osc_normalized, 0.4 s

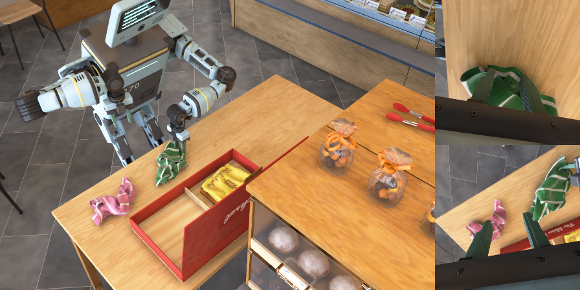R 318 -231 293, 0 0 -100, 27 96 0, 50. L 372 3 22, -1 -1 -100, 100 0 -1, 40. Base. Camera 1579 -834 1433, -54 48 -69, 68 73 -2

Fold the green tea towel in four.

[0.000, 0.000, 0.000, 0.000, 0.000, 0.000, 0.10, 0.000, 0.000, -0.042, 0.000, 0.000, 0.000, 0.27, 0.000, 0.000, 0.000]
